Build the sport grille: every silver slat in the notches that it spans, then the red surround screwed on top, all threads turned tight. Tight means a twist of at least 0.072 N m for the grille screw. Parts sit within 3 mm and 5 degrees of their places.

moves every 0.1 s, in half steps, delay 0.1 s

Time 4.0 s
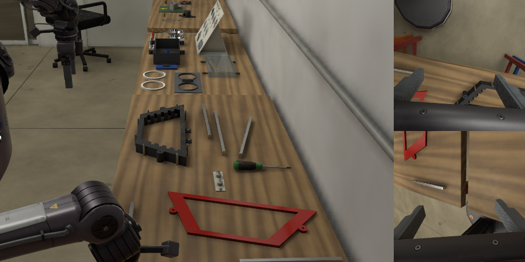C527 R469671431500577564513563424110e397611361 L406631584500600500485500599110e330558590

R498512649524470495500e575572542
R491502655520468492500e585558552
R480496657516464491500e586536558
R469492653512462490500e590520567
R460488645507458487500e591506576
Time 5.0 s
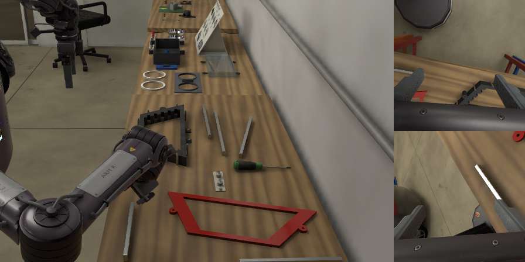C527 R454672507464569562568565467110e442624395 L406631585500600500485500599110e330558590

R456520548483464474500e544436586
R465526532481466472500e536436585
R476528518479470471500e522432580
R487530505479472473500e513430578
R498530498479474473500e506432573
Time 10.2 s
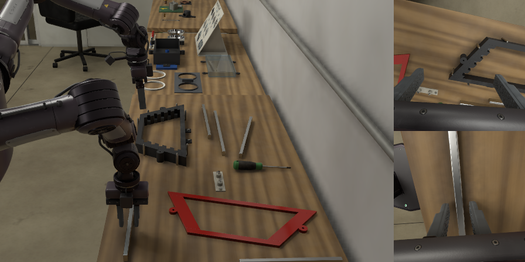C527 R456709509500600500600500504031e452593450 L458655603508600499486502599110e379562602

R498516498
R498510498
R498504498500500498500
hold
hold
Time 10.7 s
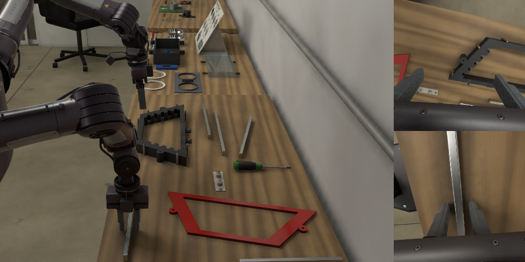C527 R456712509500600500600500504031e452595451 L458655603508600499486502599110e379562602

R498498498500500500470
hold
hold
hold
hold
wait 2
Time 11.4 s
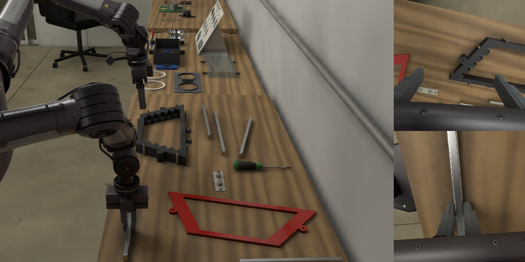C527 R456712509500600500600500504012e452595451 L458655603508600499486502599110e379562602

hold
R498496498
R498482498
R499464496
R498444491500502500500
R494430489500506500500
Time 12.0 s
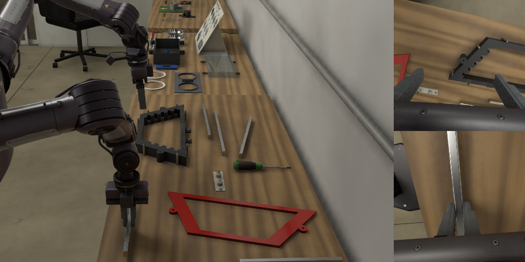C527 R456707509500600500600500504011e452593450 L458655603508600499486502599110e379562602

R493436482500516500500e495464473
R494452478500530500500e497476473
R495462476500536502500e500486469
R495466473500536500500e501490467
R494468468500536500500e499488463
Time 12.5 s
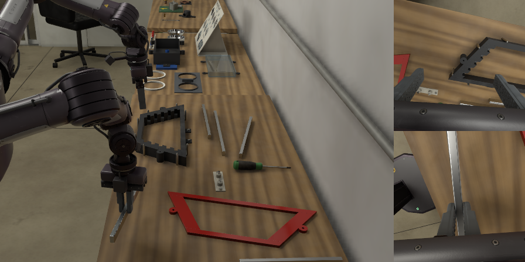C527 R455693504500600500598500481011e451584441 L458655603508600499486502599110e379562602

R491470465500536500500e497490463
R492472462500536500500e498492461
R492476462500536500500e498494461
R492476462500536500500e496494460
R492476462500534500500e493494462 L498500498
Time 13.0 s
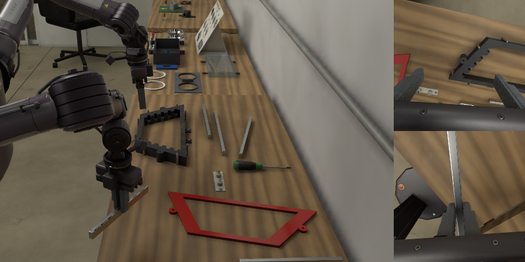C527 R454685494501600500585500448011e450581429 L458655603508600499486502599110e379562602

R493476464500526500500e492490460
R492478468500518502500
R494486480
R498496491500502500500
R498500498
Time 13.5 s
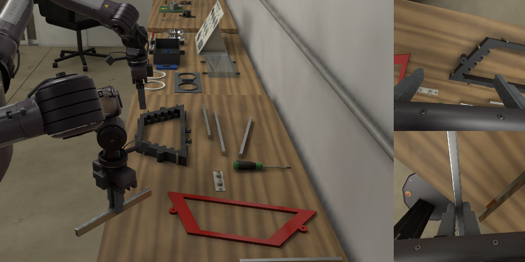C527 R452680487500600500575500433011e448579420 L458655603508600499486502599110e379562602

hold
hold
B503503505
B509509513
B516516522
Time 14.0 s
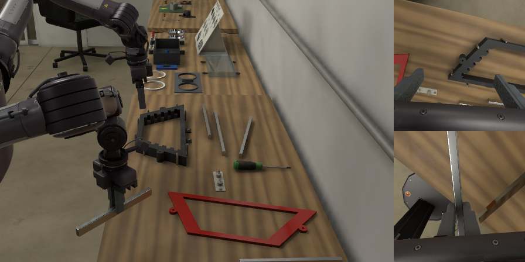C527 R453680489500600500575500434011e449580421 L458655604508600499485502599110e379562603

B522522530
B528528538
B532533546
B536538552
B539541557
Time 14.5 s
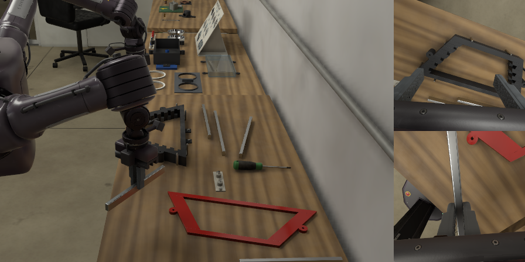C527 R464681520500600500584500445011e467580449 L452655635508600500471502596110e375562620

B542545561
B544547564
B545549566
B546549567
B545548567
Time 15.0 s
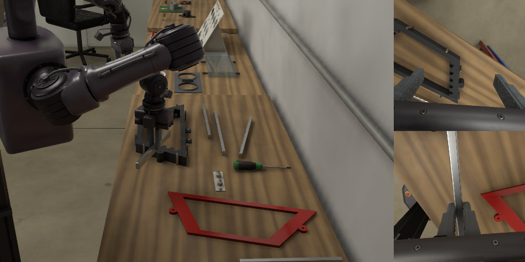C527 R470681576500600500595500467011e490580506 L431655685508600502449502586110e360562651

B544547565
B542545562
B539542557
B536538551
B532533545
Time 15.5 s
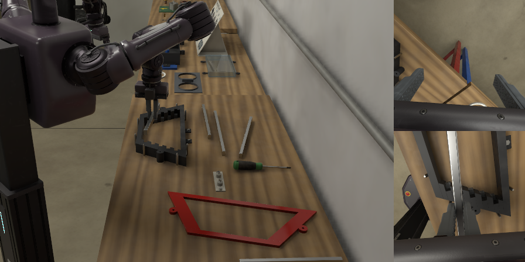C527 R463681630500600500600500491011e500579568 L399656727507600504430502571110e338562677

B527527539
R502498492 B521521531
B516515522
B509509513
B504504505
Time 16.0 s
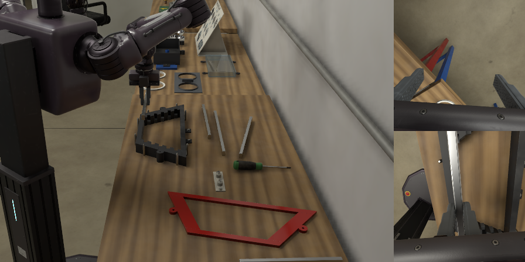C527 R455681657500600500600500503011e499579603 L380656745507600505422502562110e323562689

hold
hold
hold
hold
R500502500
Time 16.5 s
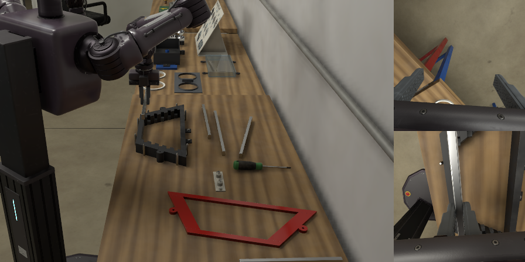C527 R455681657500600500600500503011e498579605 L380655745506600505422502562110e322562690

R500514498501500496500
R503530496503500495500 L501496494
R503548496504500491500
R503560496505500487500
R505560497505500487500
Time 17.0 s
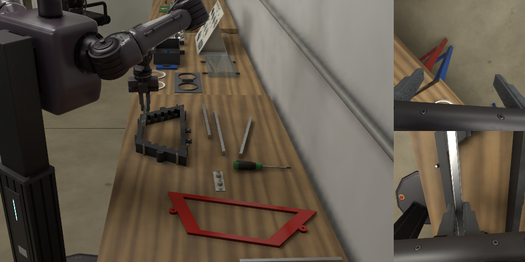C527 R455689657506600501600494503011e497583609 L379655745506600505421502562110e322562690

R504552499504500491500e483524531
R502538498503500495500
R503524496
R503512496
hold
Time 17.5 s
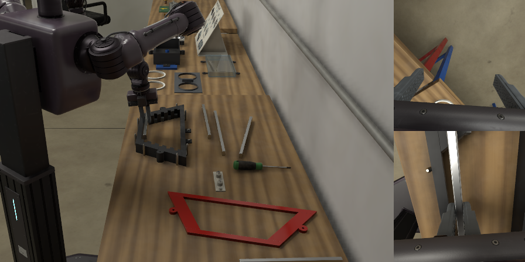C527 R456701657512599504599488503011e494589616 L379655745506600505421502562110e322562690

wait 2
R499500496
R501504496
R501508494
R501508494
R499504494
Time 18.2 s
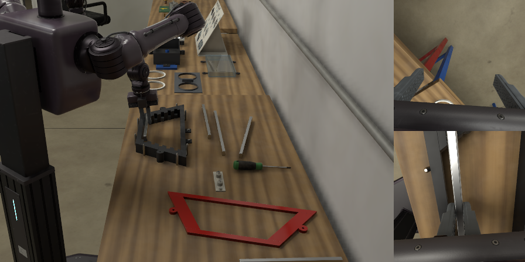C527 R456702657512599504599488503011e495590616 L379655745506600505421502562110e322562690

R500502492500500500500
R500502490498500500500
R501502494496500499500
R500504498494500499500
R498502500
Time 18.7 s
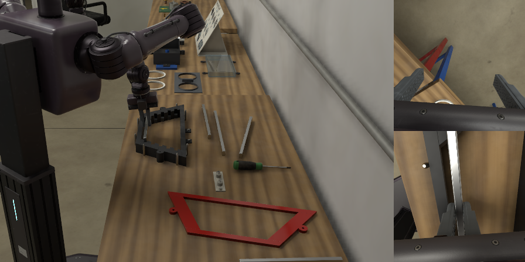C527 R456703656512599502599488503011e494591617 L379655745506600505421502562110e322562690

R496500499498500502500
R496500499499500504500
R496500499501500506500
R496502499502500513500
R498506500501500516500
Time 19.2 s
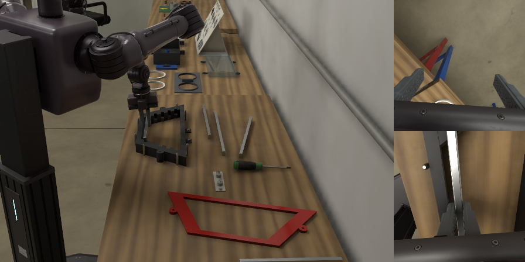C527 R456704656511599500599489504011e494592617 L380655745506600505421502562110e322562690

R500508500499500514500
R500508500500502510500
R500508500
R498510500
R498510500
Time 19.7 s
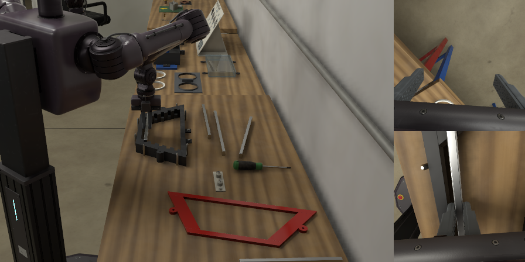C527 R456706656500600499600500504011e498594613 L379655745506600505421502562110e322562690

R498508500
R498508500
R498506500
hold
hold
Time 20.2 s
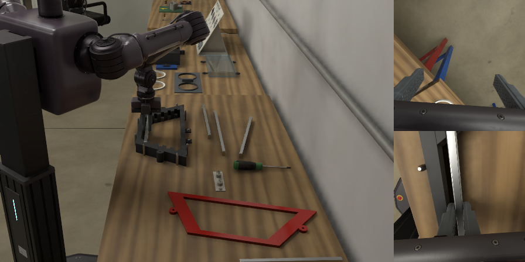C527 R456708656501600499600499503011e498596614 L379655745506600505421502562110e322562690

R500498498500500500500
hold
hold
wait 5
R501498496500500500510
R501498496500500500504
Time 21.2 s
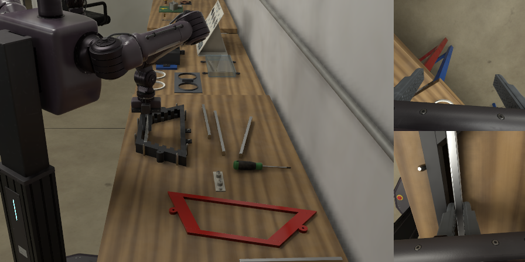C527 R456708656501600499600499503011e498596613 L379655745506600505421502562110e322562690

hold
hold
R495498497
R492482498502500502500
R498464500502500500515
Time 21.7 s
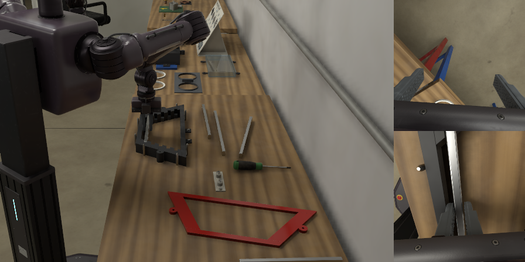C527 R456708656501600499600500503015e498595613 L380655745506600505421502562110e322562690

R520446504
R544436507
R565442513
R580456518e511472467
R588468520e508478473
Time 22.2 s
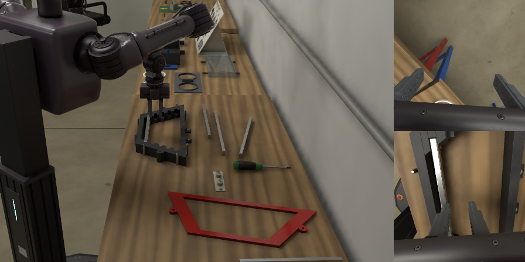C527 R467693659500600500600500503030e501588606 L379655745507600505421502562110e322562690

R592474521e506486479
R592476521500498500500e505492485
R592478521
R592478521e505508495
R592478521e504514503
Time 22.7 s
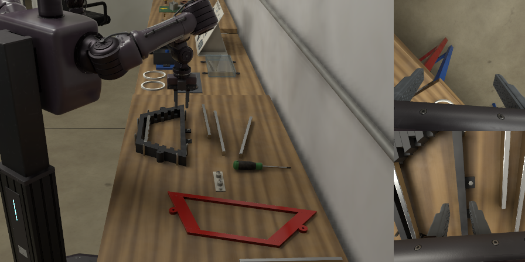C527 R492687666500600500600500504030e503584599 L379655745507600505421502562110e322562690

R590478520e498508512
R590478520e492504521
R590478520e486502528
R583480521e487516532
R568482516e490520531
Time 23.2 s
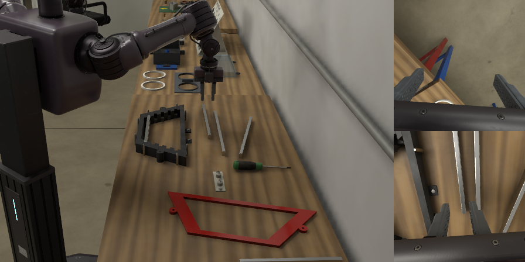C527 R517681672500600499600500504030e503585602 L380655745506600505421502562110e322562690

R551488508
R530492504
hold
hold
hold
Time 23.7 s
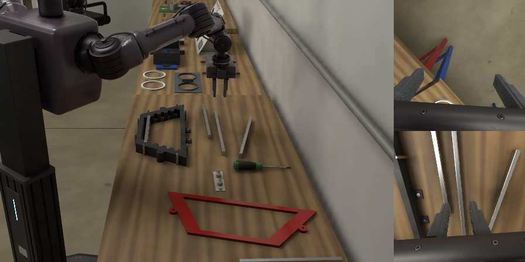C527 R527679674500600499600500504030e501588606 L380655745506600505421502562110e322562690

hold
R500516490
R500534482
R500552471
R501564465e520542482
